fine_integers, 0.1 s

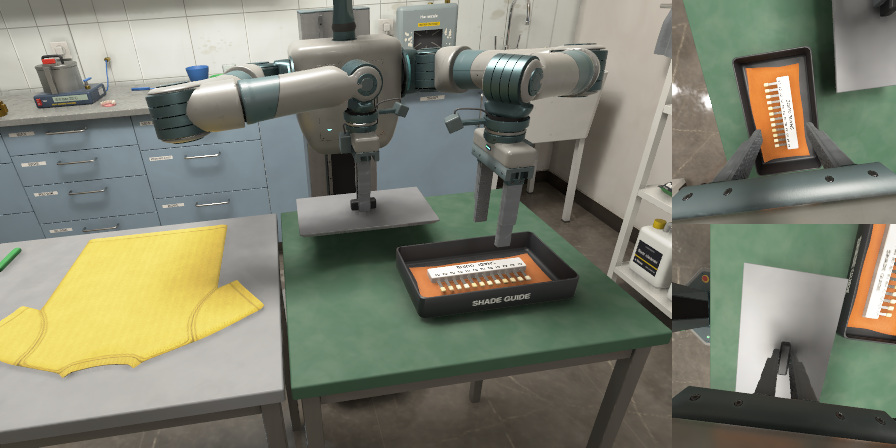R 471 -53 96, 0 0 -100, 100 -6 0, 17. L 677 137 120, 0 -1 -100, -100 4 0, 80. Base. Camera 1315 -240 524, -87 13 -48, 17 98 -5
47147,-5273,9634,22811,21588,-4,1737,67690,13680,11982,21738,-22628,113,8049,0,0,0

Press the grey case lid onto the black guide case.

50614,-2338,11463,22794,21580,-7,0,66063,19299,14044,21727,-22603,77,8049,-8,-1,-2
